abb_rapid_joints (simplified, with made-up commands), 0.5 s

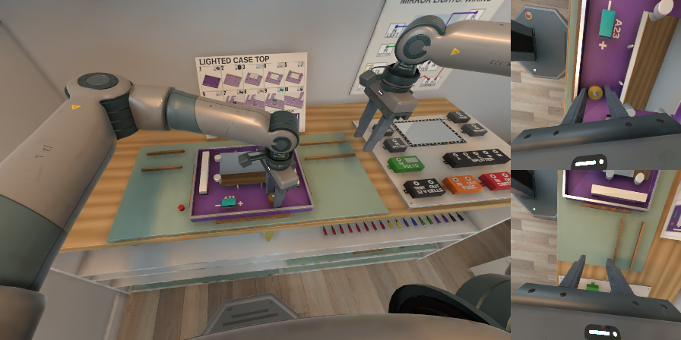R joints 117 65 -115 115 -80 86 -40, 518 -396 171, 0 0 -100, 100 -5 0, 50. L joints 89 0 -101 105 86 -80 29, 450 -121 36, 0 0 -100, 97 25 0, 42. Torso joints 654. Base. Camera 131 -15 574, 63 -10 -77, -15 -99 0
T_ROB_R: MoveAbsJ [117.5,65.3,-114.9,114.7,-79.8,85.5,-40.5], v10, fine, tool0;
T_ROB_R: g_MoveTo 50.5;
T_ROB_L: MoveAbsJ [89.3,0.4,-100.7,104.8,86.2,-79.6,29.2], v10, fine, tool0;
T_ROB_L: g_MoveTo 42.4;
Set_torso [654.5];
Set_base [0.0,0.0,0.0];

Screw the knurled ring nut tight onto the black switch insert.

T_ROB_L: MoveAbsJ [88.1,0.5,-99.6,104.6,85.5,-81.3,97.8], v10, fine, tool0;
Set_base [0.0,-0.1,0.0];
